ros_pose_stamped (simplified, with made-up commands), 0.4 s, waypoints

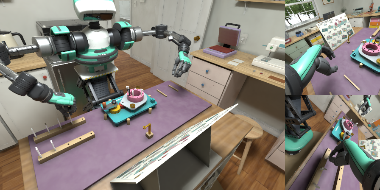R 422 -324 97, 0 -2 -100, -3 100 -2, 0, tips 15 40 124, 17 54 126, 7 43 68, -10 40 61, -21 40 55. L 519 253 177, 1 -47 -88, -88 41 -23, 31, tips 15 -24 124, 23 -69 125, 6 -70 125, -10 -40 66, -22 -39 60. Base. Camera 1005 -380 558, -64 52 -57, 61 79 4
right_pose: {position: {x: 0.4220, y: -0.3242, z: 0.0965}, orientation: {x: -0.015, y: 1.000, z: -0.008, w: 0.000}}
right_gripper: {position: 0.0000}
right_thumb: {thumb_x: 0.0149, thumb_y: 0.0401, thumb_z: 0.1245}
right_index: {index_x: 0.0170, index_y: 0.0544, index_z: 0.1261}
right_middle: {middle_x: 0.0065, middle_y: 0.0434, middle_z: 0.0677}
right_ring: {ring_x: -0.0098, ring_y: 0.0402, ring_z: 0.0607}
right_little: {little_x: -0.0214, little_y: 0.0395, little_z: 0.0546}
left_pose: {position: {x: 0.5189, y: 0.2530, z: 0.1772}, orientation: {x: 0.500, y: -0.831, z: 0.210, w: 0.122}}
left_gripper: {position: 0.0306}
left_thumb: {thumb_x: 0.0151, thumb_y: -0.0240, thumb_z: 0.1243}
left_index: {index_x: 0.0234, index_y: -0.0695, index_z: 0.1251}
left_middle: {middle_x: 0.0060, middle_y: -0.0697, middle_z: 0.1251}
left_ring: {ring_x: -0.0102, ring_y: -0.0400, ring_z: 0.0659}
left_little: {little_x: -0.0216, little_y: -0.0386, little_z: 0.0596}
base: {forward: 0.0000, left: 0.0000, turn_left: 0.000}

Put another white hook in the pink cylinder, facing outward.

right_pose: {position: {x: 0.4237, y: -0.2818, z: 0.1385}, orientation: {x: -0.015, y: 1.000, z: -0.008, w: 0.000}}
right_thumb: {thumb_x: 0.0158, thumb_y: 0.0495, thumb_z: 0.1218}
right_index: {index_x: 0.0181, index_y: 0.0454, index_z: 0.1230}
right_middle: {middle_x: 0.0065, middle_y: 0.0445, middle_z: 0.0646}
right_ring: {ring_x: -0.0098, ring_y: 0.0412, ring_z: 0.0574}
right_little: {little_x: -0.0210, little_y: 0.0399, little_z: 0.0534}
left_pose: {position: {x: 0.5191, y: 0.2531, z: 0.1773}, orientation: {x: 0.500, y: -0.831, z: 0.210, w: 0.122}}
left_thumb: {thumb_x: 0.0153, thumb_y: -0.0241, thumb_z: 0.1243}
left_index: {index_x: 0.0234, index_y: -0.0704, index_z: 0.1251}
left_middle: {middle_x: 0.0062, middle_y: -0.0703, middle_z: 0.1251}
left_ring: {ring_x: -0.0103, ring_y: -0.0408, ring_z: 0.0663}
left_little: {little_x: -0.0213, little_y: -0.0386, little_z: 0.0597}
base: {forward: 0.0000, left: 0.0001, turn_left: 0.000}
